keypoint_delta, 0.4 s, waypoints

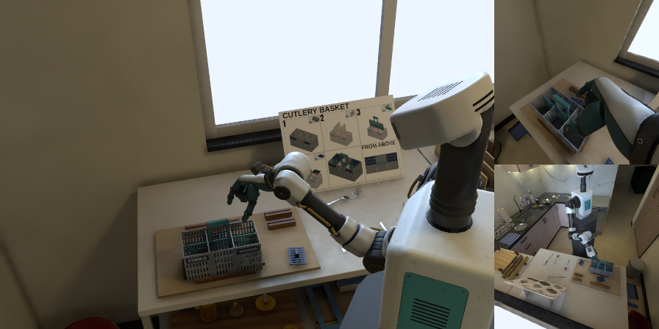R -90 908 1118, -49 84 -23, -50 -6 86, 46, tips 15 4 125, 15 87 125, 6 43 74, -10 40 66, -21 39 59. Base. Camera 1129, -4 56 83, 100 7 0

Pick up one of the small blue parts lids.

R568534513554516514548518447t500517500i500487500m500500500r500500500l500500500 B500500501
